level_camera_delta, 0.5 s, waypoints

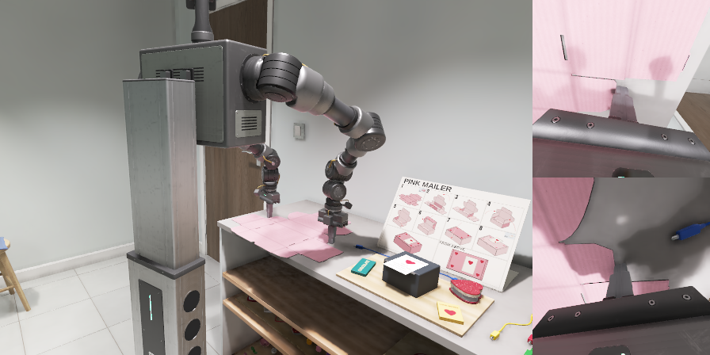R 272 529 1247, 1 100 0, 73 -1 -68, 0. L 26 530 1542, 1 100 2, -54 -1 84, 0. Base. Camera 542, 0 22 98, 100 -2 0

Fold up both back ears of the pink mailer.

R500500528500493501500 L484501510500493500500 B500500500
